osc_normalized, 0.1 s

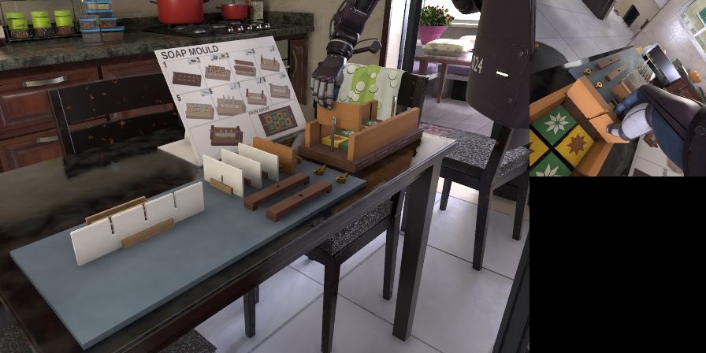R 233 -542 899, 2 -7 -100, 54 84 -5, 8, tips 13 27 105, 18 48 106, 3 47 105, -11 44 102, -23 43 92. Base. Camera 349 471 1166, 4 -91 -42, -100 -4 -1

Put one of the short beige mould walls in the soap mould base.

[-0.007, 0.001, -0.005, 0.000, 0.000, 0.000, 1.00, 0.000, 0.000, 0.000, 0.000, 0.000, 0.000, 0.000, 0.000, 0.000, 0.000, 0.000, 0.000, 0.000, 0.000, 0.000, 0.000, 0.000, 0.000]
